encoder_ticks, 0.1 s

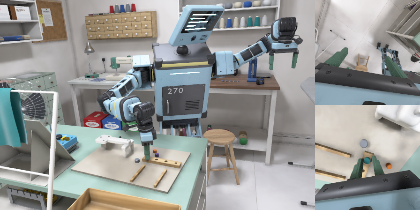R joints 91 37 -68 82 72 -97 126, 567 -249 919, 0 0 -100, -100 -9 0, 28. L joints 39 112 9 107 120 -108 20, 315 485 1226, 0 0 -100, 0 -100 0, 110. Torso joints 452. Base. Camera 1521 -241 1460, -95 5 -31, 7 100 -5
3080,2467,1271,2983,2873,948,3483,28,2494,3328,2146,3264,3413,817,2275,110,452,0,0,2048

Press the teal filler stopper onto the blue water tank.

3080,2467,1271,2982,2872,949,3483,28,2494,3328,2146,3264,3413,817,2275,110,452,0,0,2048
